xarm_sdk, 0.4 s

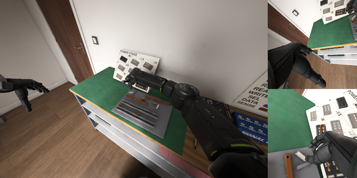R 703 -56 73, -1 -1 -100, 99 12 -1, 22, tips 13 22 105, 20 56 105, 5 56 105, -9 34 55, -18 33 51. L 425 333 283, 0 0 -100, -100 0 0, 81, tips 13 10 103, 18 -89 104, 3 -90 105, -11 -90 102, -24 -88 86. Base. Camera 138 -8 542, 75 -10 -65, -13 -99 0
right.set_servo_cartesian([703.3, -55.6, 72.8, -179.6, 0.3, 97.0])
right.set_gripper_position(230)
right.move_thumb(12.6, 22.0, 104.6)
right.move_index(19.8, 56.5, 105.1)
right.move_middle(5.2, 56.3, 105.2)
right.move_ring(-8.6, 33.8, 55.4)
right.move_little(-17.9, 32.9, 50.6)
left.set_servo_cartesian([425.2, 333.0, 283.3, 179.9, 0.0, -90.0])
left.set_gripper_position(850)
left.move_thumb(12.6, 10.4, 103.3)
left.move_index(17.7, -89.0, 104.3)
left.move_middle(3.3, -89.5, 105.3)
left.move_ring(-10.5, -90.1, 102.1)
left.move_little(-23.7, -87.9, 85.7)
base.move(0.0, 0.0, 0.0)

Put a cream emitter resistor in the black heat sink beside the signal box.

right.set_servo_cartesian([705.5, -52.5, 49.0, -180.0, 0.3, 97.0])
right.set_gripper_position(231)
right.move_thumb(12.7, 21.8, 104.7)
right.move_index(19.9, 56.2, 105.2)
right.move_middle(5.2, 56.3, 105.3)
right.move_ring(-8.7, 33.9, 55.3)
right.move_little(-17.3, 33.0, 50.1)
left.set_servo_cartesian([425.1, 332.0, 283.6, 179.9, 0.0, -90.0])
base.move(0.1, 0.1, 0.0)
